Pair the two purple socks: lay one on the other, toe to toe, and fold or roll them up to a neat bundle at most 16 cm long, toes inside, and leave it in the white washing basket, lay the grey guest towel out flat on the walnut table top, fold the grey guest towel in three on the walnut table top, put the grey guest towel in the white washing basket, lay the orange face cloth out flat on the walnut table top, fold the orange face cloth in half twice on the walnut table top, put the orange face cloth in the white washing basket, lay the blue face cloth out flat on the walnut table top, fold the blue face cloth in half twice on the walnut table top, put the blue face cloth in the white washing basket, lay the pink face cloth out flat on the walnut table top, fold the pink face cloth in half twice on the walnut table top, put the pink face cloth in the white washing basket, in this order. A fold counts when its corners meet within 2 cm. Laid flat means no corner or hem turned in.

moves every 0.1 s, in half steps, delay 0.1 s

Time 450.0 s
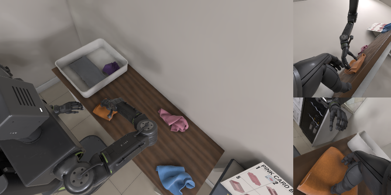C563 R463752347502600500415501553068t511499605i517580605m503580605r489580602l476580590e524671288 L418748339570568521434573481046t512489604i518431605m503431605r489431602l477430591e332681358

R481504476 L484512478501500496500
R479504474 L486512479501500496500
R478502473500496500500 L487512480501500496500
R476504472t502500500 L489512482501500496500
R475504471500496500500 L489512482501500496500
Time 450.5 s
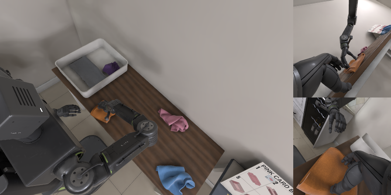C563 R458752343501600500414501551068t513499604i518580605m503580605r489580602l476580590e525671287 L415750335573565521437576482046t512489604i518431605m503431605r489431602l477430591e331684355

R475504471498496499500 L490514483502500497500
R473504469498496499500m501501500 L492514484502500497500
R471504468497496500500 L494514485501500496500
R471504468499496502500 L495514486501500496500
R476504472499496502500 L497512490501500496500
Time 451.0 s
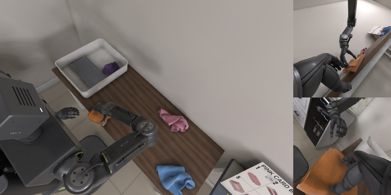C563 R453752337501600500413501549068t513499604i518580605m504580605r489580602l476580590e525673287 L413754332575563522440578482046t512489604i518431605m503431605r489431602l477430591e331688352

R484504478500496500500m500501501 L499508494
R491504486 L500504497501500498500
L500500497
hold
Rr501499499
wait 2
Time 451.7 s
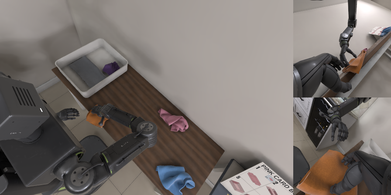C563 R451752335501600500412501547068t513499605i518580605m503580606r490580601l476580590e525673287 L413755331576561522441579483046t512489604i518431605m503431605r489431602l477430591e331689351

Rt502501501
Rr499500501
R496504492498498499500m501501500
R494504488498494499500
R489504482498488499500t501502500i500498500r500496500l500497501e497508500
R486504479500482500500t500507501i500496501m500498500r500495500l501496502e497514498
R486504479500482500500t500512501i500493501m500497500
R489504482498486499500t501510500r500496500l500497501
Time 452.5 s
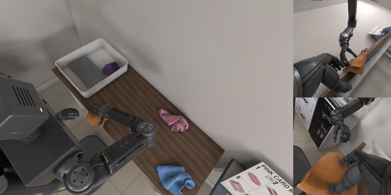C563 R449752332501600500408501539062t512503605i517577606m503577605r490576602l477577591e524675287 L413755331576561522441579483046t512489604i518431605m503431605r489431602l477430591e331689351

Rt501506500i500497500
R496504492t501502500r500497500l500499500
Rm500499500r500496500l500499500
Rt501499499
Rm500501500
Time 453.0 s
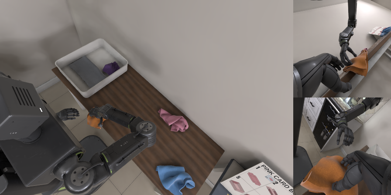C563 R448752331502600500407502536057t511505605i517575606m503575605r490573602l478570593e524674287 L413755331576561522441579483046t512489604i518431605m503431605r489431602l477430591e331689351

Rt501499500l499502499
Rt501500500m501499500r500496500l499501499
Rl499501499
Rl499502498
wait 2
R504502498
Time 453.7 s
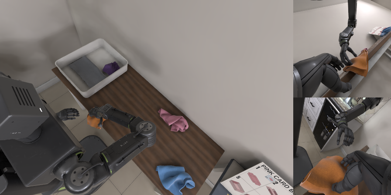C563 R447752331502600500407502536058t511504604i517574606m503574605r490571602l477570592e524674287 L413755331576561522441579483046t512489604i518431605m503431605r489431602l477430591e331689351

R506502502
R511504508500502500500t501500500
R516504515l500499500
R520504520500504500500
R522502521500504500500 L501500498
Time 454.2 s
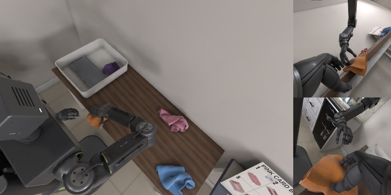C563 R450752334501600500407501537058t513504604i518575606m504574605r490570602l477570591e524674287 L413755331576561522441579483046t512489604i518431605m503431605r489431602l477430591e331689351

R522502521500504500500
R523504522500504500500
R522504521500504500500
R520504520500504500500
R516504515
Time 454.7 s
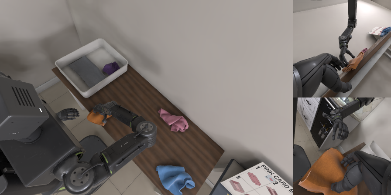C563 R454752338501600499408501540058t513504604i518574606m504574605r490570602l477570591e524674287 L413755331576561522441579483046t512489604i518431605m503431605r489431602l477430591e331689351

R512504511
R508504506501502498500
hold
hold
hold
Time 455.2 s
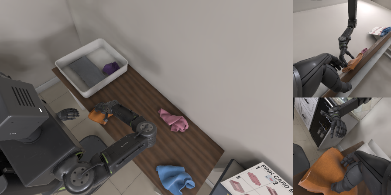C563 R455752340501600500409501541058t514504604i518574606m504574605r490570602l477570591e524674287 L413755331576561522441579483046t512489604i518431605m503431605r489431602l477430591e331689351

L504500498
R501502496 L508500496t500499500r500501500l500501500
R499502494 L513502492500502503500i500501500m500501500
R496504492498502499500 L518502489t500498500i500502500m500503500r500502500l500502500
R494504488 L524502488t500495500m500501500
R492504487500504500500e499494504 L525502487499502502500t500498500i500502500m500502500r500502500l500502500
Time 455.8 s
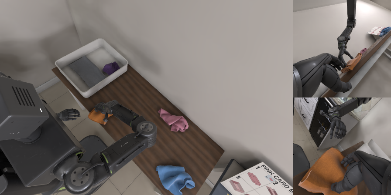C563 R454752339501600499409501542058t512503604i517574606m503573605r490570602l477570591e524674287 L416755330575562521440578483042t512487604i518433605m503433605r489433602l477431591e332691350

R491504486e500494503 L526504485t500497500i500502500m500501500
R491504486500504500500e499498502 L525504487499502502500t501493499i500505500m500503500r500502500l500502500
R491502486 L525504487500502503500t500499500i500501500m500501500r500502500
R491504486498502499500 L525504487t500495500i500503500m500502500r500502500l500502500
R491504486498502499500 L525504487500504503500t500502500i500501500
